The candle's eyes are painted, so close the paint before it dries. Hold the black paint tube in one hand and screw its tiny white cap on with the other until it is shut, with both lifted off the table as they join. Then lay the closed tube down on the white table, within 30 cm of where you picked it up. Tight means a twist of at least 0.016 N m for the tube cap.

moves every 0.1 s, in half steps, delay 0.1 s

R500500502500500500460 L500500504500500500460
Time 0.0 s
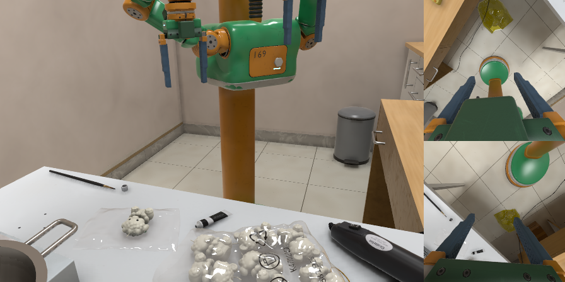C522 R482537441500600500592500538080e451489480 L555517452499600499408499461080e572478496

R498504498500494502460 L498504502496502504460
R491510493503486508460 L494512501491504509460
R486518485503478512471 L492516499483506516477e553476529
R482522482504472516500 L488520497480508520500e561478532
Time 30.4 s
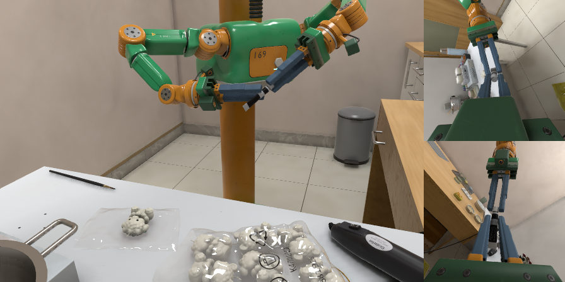C522 R526540423591492459469422446015e443513476 L531537423422557475545579541013e593493486

hold
L500500504500500502509
hold
hold
hold
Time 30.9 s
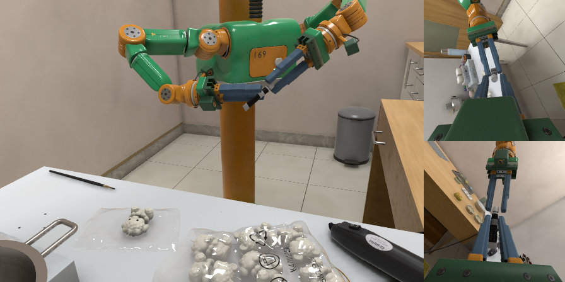C522 R526540423591492460469422446015e443513476 L531537424421557475545580541022e594493486

L500498502512490503500
L502498502535476509500
L502500504556460517500
L502500502570448521500
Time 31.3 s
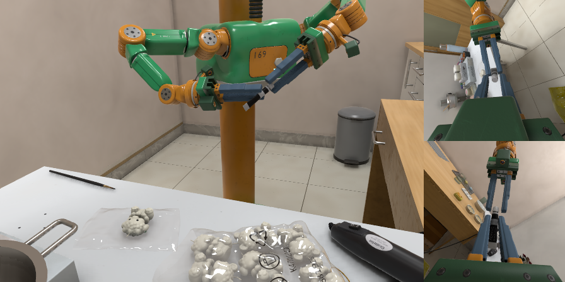C522 R526540423591492460469422446015e443513476 L531537424421557476535573558022e593492486

L500500502579442522500
L500500502581442522500
L500500504581442522500
L502498504583440522500
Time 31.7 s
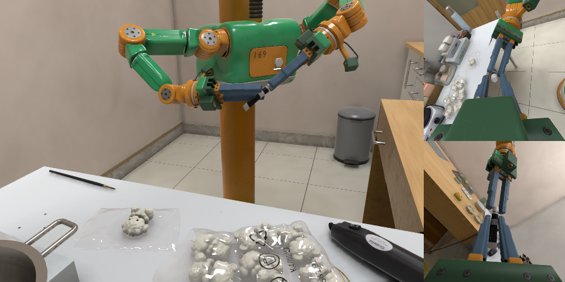C522 R526540423591492460469422446015e443513476 L531537424421557476499538593022e590491486

L502500504583440522500
L500500502581442524500
L500500502581442524500e498502496
L502498502581442524500
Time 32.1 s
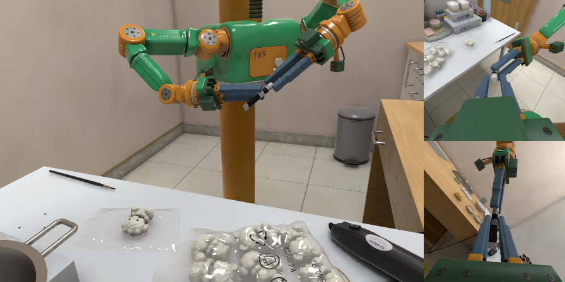C522 R526540423591492460469422446015e443513476 L531537424421557476457477587022e587489487

L502500504581442522500e502502500
L500500504581440522500
L500498504581440522500e502502498
L500498502583442524500
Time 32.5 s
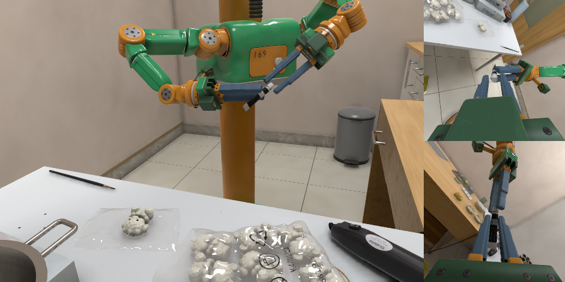C522 R526540423591492460469422446015e443513476 L531537424421557475438430535022e587489487

L502500502581442524500e502506496
L500500502581442522500e502504498
L502498504581440524500
L500500504581440524500e498500500
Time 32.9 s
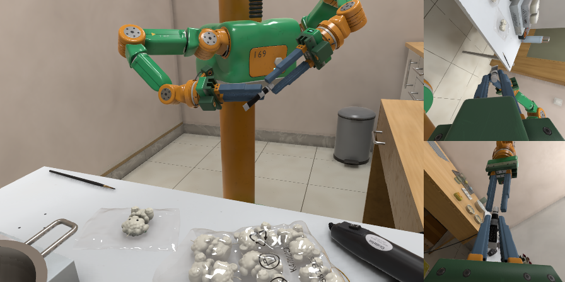C522 R526540423591492460469422446015e443513476 L531537423422557475457421455022e588489487

L500500504581440524500e502504498
L500498502581442522500
L502500502577446522500e498504496
L500500502566452520500
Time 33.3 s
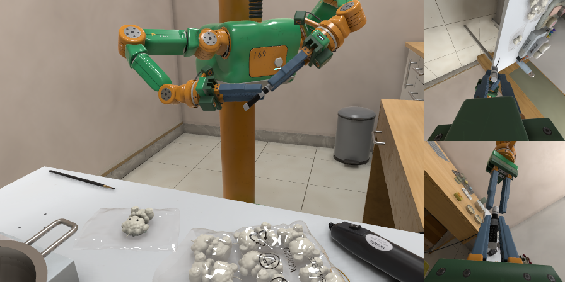C522 R526540423591492460469422446015e443513476 L531537424422557475494453412022e587489487

L502500504548466513500e504504498
L502500504523484506500
hold
hold
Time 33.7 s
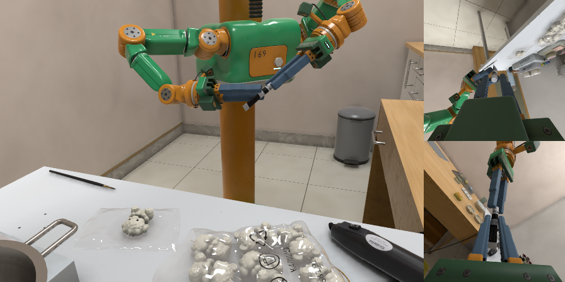C522 R526540423591492460469422446015e443513476 L531537424422557476520487403022e588489487

hold
L500498502498500500497
hold
L500500504500500500497
L500500504
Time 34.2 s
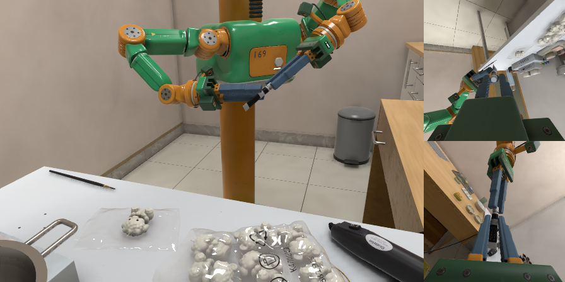C522 R526540423591492460469422446015e443513476 L531537423421557475521486403019e588489487

L500500504500500500497
hold
L502498502500500500497
hold
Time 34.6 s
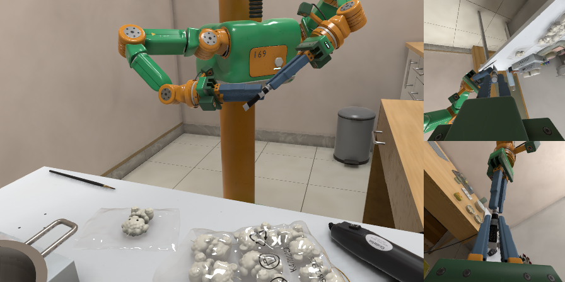C522 R526540423591492460469422446015e443513476 L531537424422557475521487403014e588489487

L500500502486508497500
L500500504463526490500
L500500504442542484500
L500500504426554479500
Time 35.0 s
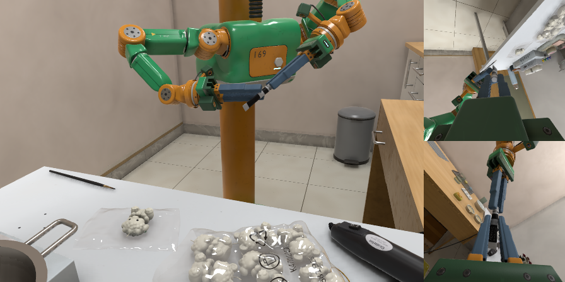C522 R526540423591492459469422446015e443513476 L531537424422557475512475404013e588489487

L500500504417560478500
L500498504415562476500
L500498502415562476500
L500498502415562476500e500506496
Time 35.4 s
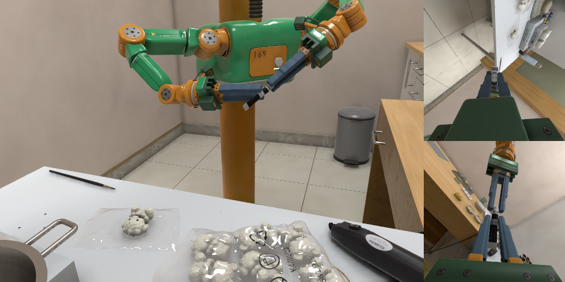C522 R526540423591492460469422446015e443513476 L531537424421557475469429437013e592491486

L500500502415562476500
L500500504415562476500e496500498
L500498504413562477500
L500498504413562477500e496500498
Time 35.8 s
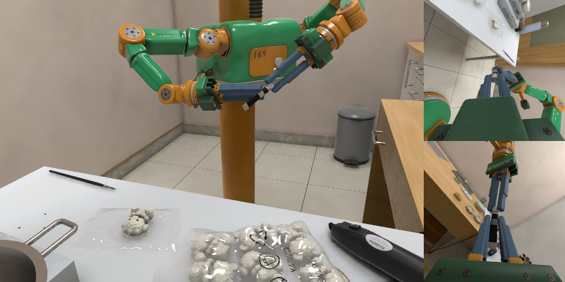C522 R526540423591492459469422446015e443513476 L531537423421557475440420507013e592492486

L500500502415562476500
L500500502415562476500e496502498
L500498504415562476500e496500498
L500498504413562477500e496498500
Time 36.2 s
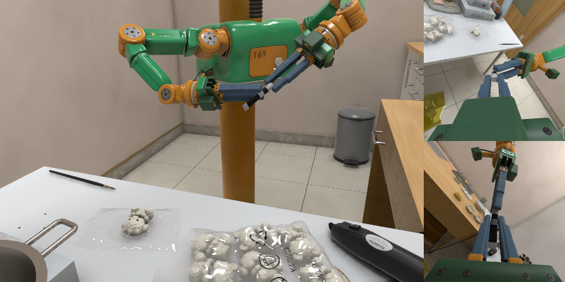C522 R526540423591492459469422446015e443513476 L531537423421557476447458574013e592492486

L500498504413562477500e498502498
L500500502413562477500e500504498
L500500502415562476500e498502498
L500498504415562478500e498500498
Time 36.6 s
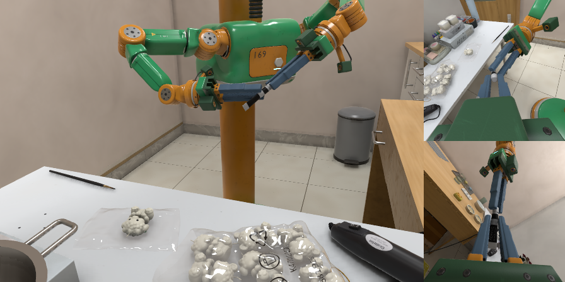C522 R526540423591492459469422446015e443513476 L531537423422557475485521597013e592492486

L500498504419558478500
L500500504430550481500
L500500504450536487500
L500500504477518494500
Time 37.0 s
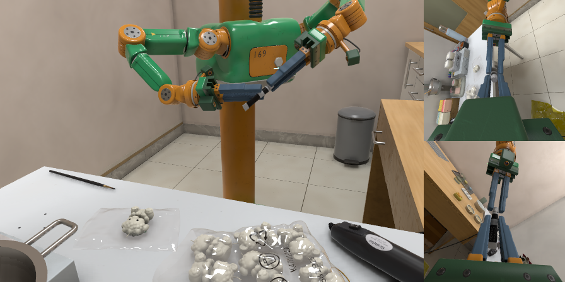C522 R526540423591492459469422446015e443513476 L531537424422557475528568567014e593492486

hold
L500500502500500500500
hold
L500500502490506497500
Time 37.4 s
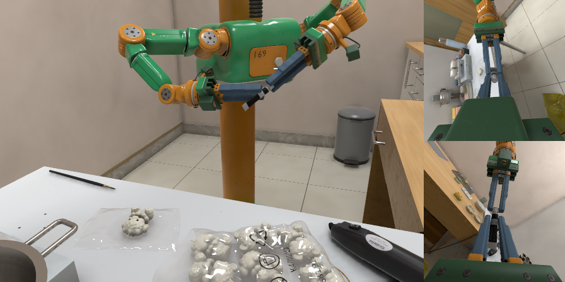C522 R526540423591492459469422446015e443513476 L530537424421557476536574558013e593493486

L500500502473518493500
L500500504471520493500
L500498504485512495500
L500498504496504498500
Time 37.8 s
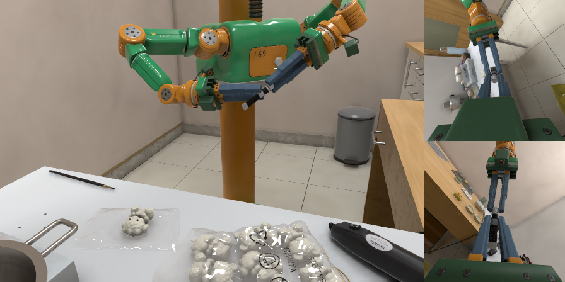C522 R526540423591492459469422446015e443513476 L531537424422557475544579542013e594493486

L500500502
hold
L500500502500500502522
hold
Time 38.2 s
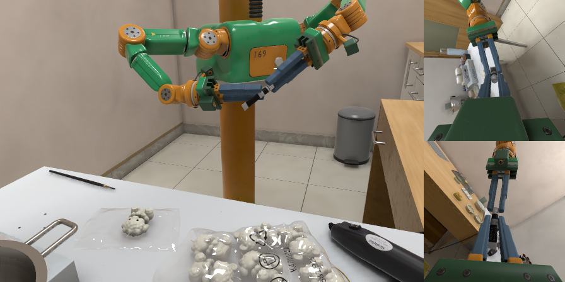C522 R526540423591492459469422446015e443513476 L530537424421557476545579541014e594493486

L500498504500500500500
L502498504
R488508497 L509496505
R467524487504504500500 L519488506
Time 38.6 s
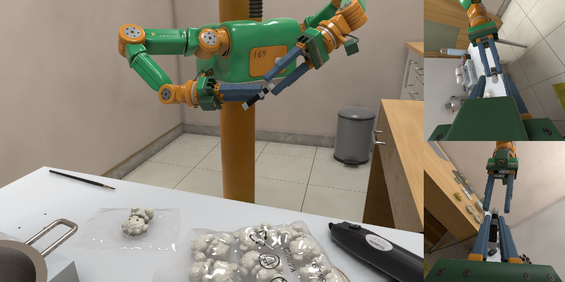C522 R525540423591492460469422446015e443513476 L531537424421557476545579541035e593493486

R459532474512512497500 L527480511
R468528461520520494500 L536474515
R476522456525526493500 L540472514
R481518456527528493500 L540472514
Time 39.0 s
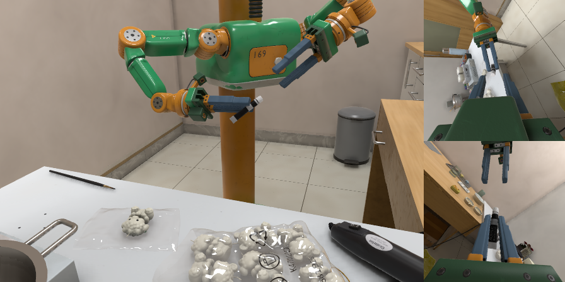C522 R518546416587494451462428442015e444515475 L537532426421557475545579541035e597490488

R481518456529528493500 L535474513
R481518456529526493500 L529478511
R481518456528528495500 L521486508
R482518458528528495500 L511494505
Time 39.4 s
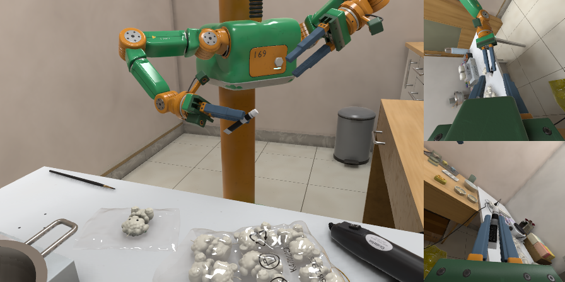C522 R514550406576502434447444437015e444516475 L544527428421557475545579541035e600488492

R482518458527528493500
R482518458527528493500
R480518460527528493500
R480518460527526493500
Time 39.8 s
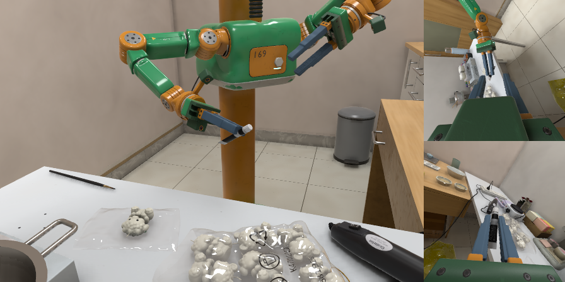C522 R510554396561513422432459439015e444517474 L544527428422557476545579541035e600488492

R482518460527526493500
R482518462527528493500
R482518462527528493500
R482518462527526493500
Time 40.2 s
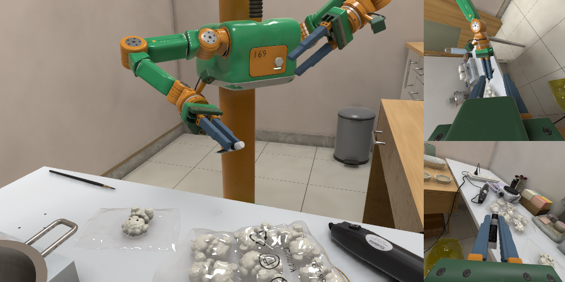C522 R505559386544529415417477449015e446521470 L544527428422557476545579541035e600488492

R482516462527526493500
R482516462527526493500
R482518464527526493500
R482518464527526493500
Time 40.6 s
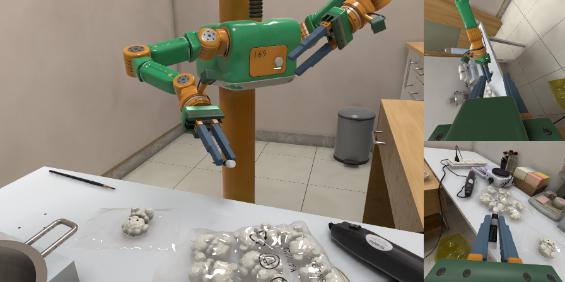C522 R502563379532542415409489460015e448525467 L544527428422557476545579541035e600488492

R482518464528528495500
R482518466528528495500
R483522468525526493500
R483528470523524494500
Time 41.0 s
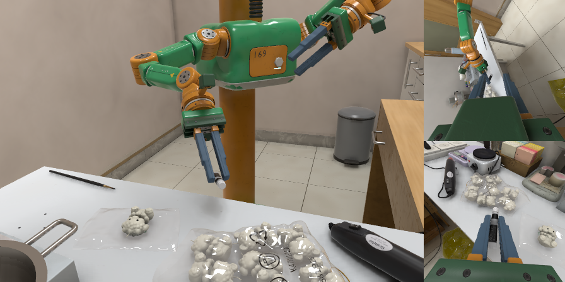C522 R498568370517561422402502479015e457530458 L544527428422557476545579541035e601488493

R488536477518518496500
R493546489510512499500
R496542496
hold
